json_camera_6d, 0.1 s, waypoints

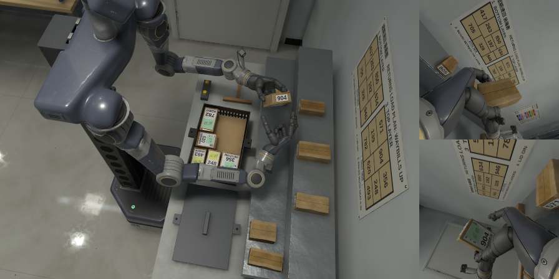R 248 -80 1172, -12 -99 0, 98 -12 15, 96, tips 15 -9 124, 23 100 126, 6 103 126, -10 40 66, -21 39 60. L 235 -154 1196, 19 75 -64, -98 13 -14, 64, tips 15 -7 124, 24 -86 126, 6 -86 125, -10 -43 56, -22 -42 51. Base. Camera 1312, 0 -47 -88
{"right": {"position": [0.248, -0.080, 1.172], "rotation": [0.144, -0.018, -0.989, 0.982, -0.123, 0.145], "gripper": 0.096, "thumb": [0.015, -0.009, 0.124], "index": [0.023, 0.100, 0.126], "middle": [0.006, 0.103, 0.126], "ring": [-0.010, 0.040, 0.066], "little": [-0.021, 0.039, 0.060]}, "left": {"position": [0.235, -0.154, 1.196], "rotation": [0.026, -0.652, -0.758, -0.982, 0.127, -0.143], "gripper": 0.064, "thumb": [0.015, -0.007, 0.124], "index": [0.024, -0.086, 0.126], "middle": [0.006, -0.086, 0.125], "ring": [-0.010, -0.043, 0.056], "little": [-0.022, -0.042, 0.051]}, "base": [0.000, 0.000, 0.000]}

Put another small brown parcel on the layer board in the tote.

{"right": {"position": [0.247, -0.080, 1.173], "rotation": [0.145, -0.022, -0.989, 0.981, -0.123, 0.147], "gripper": 0.096, "thumb": [0.015, -0.009, 0.125], "index": [0.024, 0.103, 0.125], "middle": [0.006, 0.103, 0.126], "ring": [-0.010, 0.040, 0.066], "little": [-0.021, 0.039, 0.060]}, "left": {"position": [0.236, -0.154, 1.197], "rotation": [0.031, -0.652, -0.758, -0.980, 0.130, -0.152], "gripper": 0.051, "thumb": [0.016, -0.021, 0.123], "index": [0.023, -0.078, 0.125], "middle": [0.006, -0.079, 0.124], "ring": [-0.010, -0.043, 0.056], "little": [-0.022, -0.042, 0.051]}, "base": [0.000, 0.000, 0.000]}
